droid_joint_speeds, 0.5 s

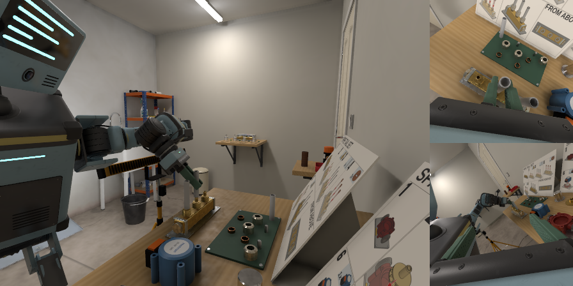R joints 72 28 0 121 -67 80 1, 425 -140 277, 0 100 -7, 92 -3 -39, 110. L joints 142 78 -101 141 -123 97 95, 451 394 121, 55 39 -74, 58 -81 0, 15. Torso joints 346. Camera 901 -47 324, -65 75 -13, 76 65 0

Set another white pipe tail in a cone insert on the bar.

[0.00, 0.00, 0.00, 0.00, 0.00, 0.00, 0.00, 0.00, -0.05, 0.01, -0.03, 0.01, -0.06, -0.03, 0.03, 0.92, 0.000]
